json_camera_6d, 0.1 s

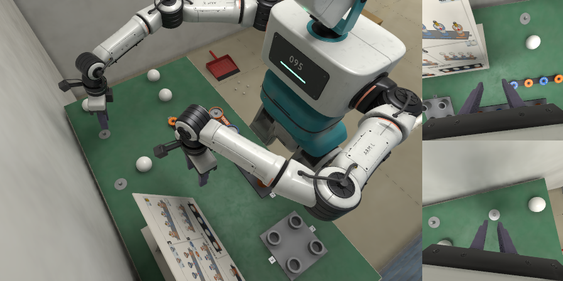R -388 -68 942, -18 55 81, -19 -83 52, 27. L -41 99 765, -2 53 85, -54 -72 44, 54. Base. Camera 848, 1 -53 -85
{"right": {"position": [-0.388, -0.068, 0.942], "rotation": [-0.966, 0.056, -0.253, -0.186, -0.831, 0.525], "gripper": 0.027}, "left": {"position": [-0.041, 0.099, 0.765], "rotation": [-0.840, 0.454, -0.298, -0.543, -0.717, 0.437], "gripper": 0.054}, "base": [0.000, 0.000, 0.000]}

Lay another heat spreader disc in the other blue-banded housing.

{"right": {"position": [-0.411, -0.059, 0.953], "rotation": [-0.963, 0.036, -0.266, -0.177, -0.832, 0.526], "gripper": 0.027}, "left": {"position": [-0.041, 0.099, 0.765], "rotation": [-0.840, 0.454, -0.297, -0.543, -0.718, 0.436], "gripper": 0.054}, "base": [0.000, 0.000, 0.000]}
